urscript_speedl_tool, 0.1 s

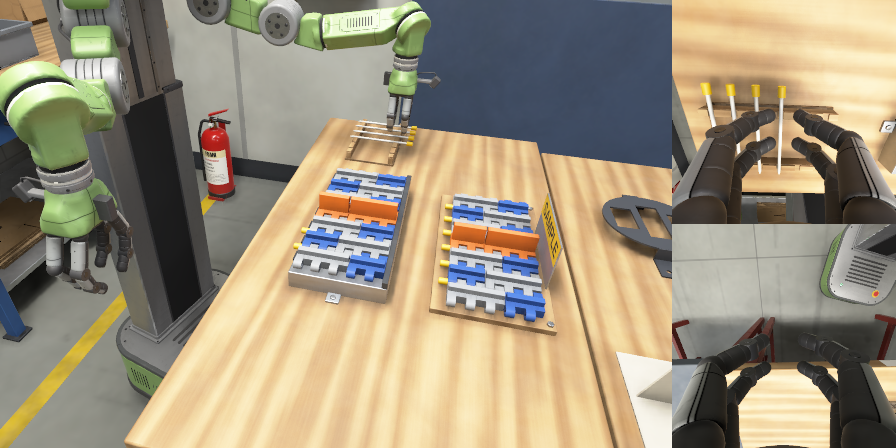R -329 462 518, 0 100 0, 24 0 97, 31, tips 19 -24 147, 18 24 147, -18 23 147, -18 -24 146. L 179 504 1171, -1 100 0, -23 0 -97, 19, tips 19 18 147, 18 -18 147, -18 -17 147, -18 17 147. Base. Camera 1434, 2 58 82, 100 -3 0

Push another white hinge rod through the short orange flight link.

speedl(in_tool([0.000, 0.000, 0.000, 0.00, 0.00, 0.00]), a=5) # right
rq_move(193) # right
set_thumb([0.000, 0.000, 0.000]) # right
set_index([0.000, 0.000, 0.000]) # right
set_middle([0.000, 0.000, 0.000]) # right
set_ring([0.000, 0.000, 0.000]) # right
speedl(in_tool([0.002, -0.003, 0.051, 0.00, 0.00, 0.00]), a=5) # left
rq_move(217) # left
set_thumb([0.000, 0.000, 0.000]) # left
set_index([0.000, 0.000, 0.000]) # left
set_middle([0.000, 0.000, 0.000]) # left
set_ring([0.000, 0.000, 0.000]) # left
set_base([0.000, 0.000, 0.00])
